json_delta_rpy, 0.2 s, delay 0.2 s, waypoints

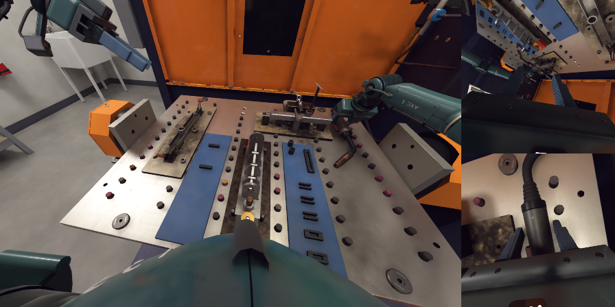R 691 -395 22, 46 -3 -88, -10 -100 -1, 54. L 463 229 287, 12 -72 -69, 91 36 -22, 52. Base. Head 5 45. Camera 110 7 383, 70 6 -71, 9 -100 0

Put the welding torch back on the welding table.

{"right": {"position": {"x": 0.1, "y": 0.2, "z": -0.3}, "rotation": {"roll": -0.3, "pitch": 0.0, "yaw": -0.4}}, "left": {"position": {"x": -0.1, "y": -0.1, "z": -0.3}, "rotation": {"roll": 0.1, "pitch": 0.1, "yaw": -0.2}}, "base": {"forward": -0.2, "left": 0.1, "turn_left": 0.0}, "head": {"pan": 0.3, "tilt": -0.4}}
